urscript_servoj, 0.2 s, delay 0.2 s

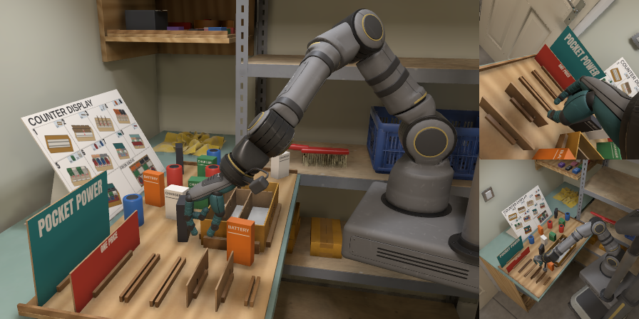R joints -15 34 51 106 -84 44 92, 378 395 106, 5 3 -100, 92 39 6, 7, tips 13 25 104, 13 54 106, 6 37 62. Torso joints 513. Base. Camera 5 933 461, 46 -83 -32, -87 -48 1
servoj([-0.2582, 0.5991, 0.8972, 1.8456, -1.4644, 0.7593, 1.6119])
rq_move(232)
set_thumb([0.013, 0.025, 0.104])
set_index([0.013, 0.054, 0.106])
set_middle([0.006, 0.037, 0.062])
set_torso([0.513])
set_base([0.000, 0.000, 0.0000])

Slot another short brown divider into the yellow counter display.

servoj([-0.4331, 0.7264, 0.8046, 1.7510, -1.5541, 0.8889, 1.7959])
set_thumb([0.012, 0.025, 0.104])
set_base([0.000, 0.000, 0.0003])
